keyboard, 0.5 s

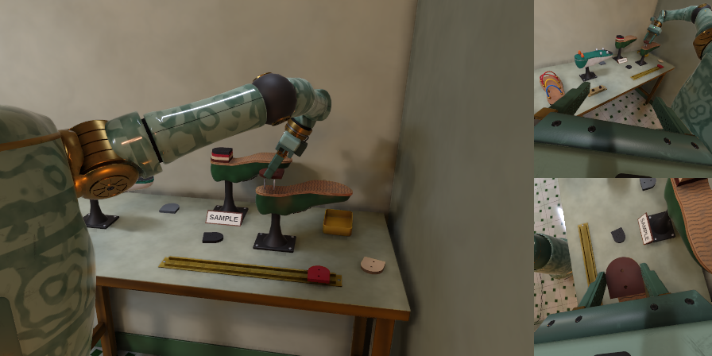R 17 348 1017, -49 86 10, 17 -2 99, 59. L -724 230 660, 73 33 60, 62 7 -78, 110. Base. Camera 576, 1 34 94, 100 -2 0

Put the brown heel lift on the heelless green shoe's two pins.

R> a6 f13 w1 x10
